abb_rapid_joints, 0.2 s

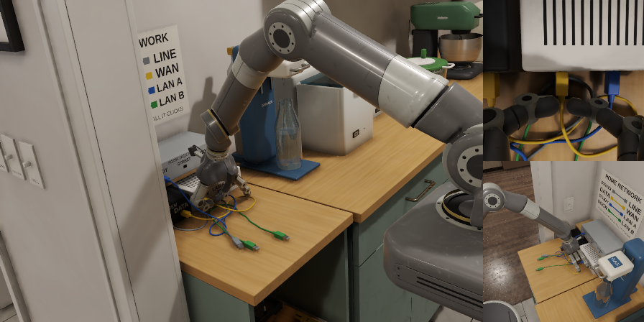R joints -13 53 -16 84 12 31 70, 783 6 24, 33 -5 -94, 0 -100 5, 8, tips 0 -17 157, 30 110 169, 0 14 159, -30 108 170. Torso joints 846. Base. Camera -203 773 662, 68 -62 -38, -70 -71 -10
MoveAbsJ [-12.6,53.3,-16.3,83.6,11.5,30.7,70.3], vmax, fine, tool0;
g_MoveTo 7.6;
Set_thumb [0.0,-17.4,157.3];
Set_index [30.3,109.8,168.8];
Set_middle [0.0,13.5,158.9];
Set_ring [-30.3,108.2,169.7];
Set_torso [845.8];
Set_base [0.0,0.0,0.0];

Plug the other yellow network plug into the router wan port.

MoveAbsJ [-12.7,52.9,-16.3,84.3,11.7,30.5,70.4], vmax, fine, tool0;
g_MoveTo 25.8;
Set_thumb [0.0,-27.4,159.3];
Set_index [30.3,120.8,159.8];
Set_middle [0.0,23.0,160.0];
Set_ring [-30.3,121.4,160.2];
